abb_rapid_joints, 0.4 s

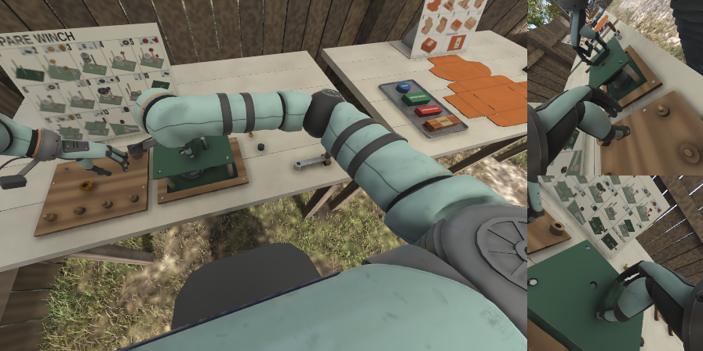R joints 83 19 -65 99 84 -123 129, 477 73 116, -1 0 -100, 100 1 -1, 35, tips 14 8 105, 13 73 105, 5 38 53. L joints 43 73 -33 101 127 -79 -24, 472 277 86, 0 0 -100, -27 96 0, 26, tips 13 -20 105, 20 -59 106, 5 -59 106. Torso joints 241. Base. Camera 130 -19 499, 47 -17 -87, -28 -96 4
T_ROB_R: MoveAbsJ [83.5,19.1,-64.6,98.8,83.6,-122.8,129.0], vmax, fine, tool0;
T_ROB_R: g_MoveTo 34.8;
T_ROB_R: Set_thumb [13.6,8.1,104.7];
T_ROB_R: Set_index [12.8,73.4,105.1];
T_ROB_R: Set_middle [5.4,37.7,52.7];
T_ROB_L: MoveAbsJ [43.3,72.7,-32.6,101.4,127.3,-79.4,-23.7], vmax, fine, tool0;
T_ROB_L: g_MoveTo 25.8;
T_ROB_L: Set_thumb [12.7,-20.2,104.8];
T_ROB_L: Set_index [20.4,-58.6,105.7];
T_ROB_L: Set_middle [5.3,-58.6,105.7];
Set_torso [240.7];
Set_base [0.0,0.0,0.0];

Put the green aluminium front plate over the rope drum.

T_ROB_R: MoveAbsJ [82.9,19.0,-64.9,98.6,82.7,-122.3,128.7], vmax, fine, tool0;
T_ROB_R: g_MoveTo 19.3;
T_ROB_R: Set_thumb [17.7,53.2,88.7];
T_ROB_R: Set_index [18.4,25.3,87.2];
T_ROB_R: Set_middle [5.4,37.7,52.6];
T_ROB_L: MoveAbsJ [43.2,72.7,-32.5,101.4,127.3,-79.4,-23.7], vmax, fine, tool0;
T_ROB_L: Set_thumb [12.6,-19.7,104.8];
T_ROB_L: Set_index [20.3,-58.6,105.7];
T_ROB_L: Set_middle [5.3,-58.7,105.7];
